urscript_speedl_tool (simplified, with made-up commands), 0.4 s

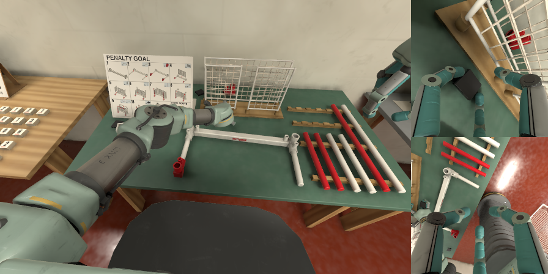R 360 225 271, 0 100 0, -19 0 -98, 40, tips 0 -28 147, 25 14 147, -24 14 147. L 90 579 642, 13 67 73, 12 -74 66, 63, tips 0 40 147, 34 -20 147, -34 -20 146. Base. Head 5 49. Camera 608, 0 76 65, 100 0 0

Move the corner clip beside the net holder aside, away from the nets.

right: speedl(in_tool([0.000, 0.000, 0.000, 0.00, 0.00, 0.00]), a=5)
right: rq_move(182)
right: set_thumb([0.000, 0.000, 0.000])
right: set_index([0.000, 0.000, 0.000])
right: set_middle([0.000, 0.000, 0.000])
left: speedl(in_tool([0.001, 0.000, -0.001, 0.00, 0.00, 0.00]), a=5)
left: rq_move(147)
left: set_thumb([0.000, -0.004, 0.000])
left: set_index([-0.008, 0.005, -0.002])
left: set_middle([0.004, 0.002, 0.000])
set_base([0.000, 0.000, 0.000])
set_head([0.00, 0.00])
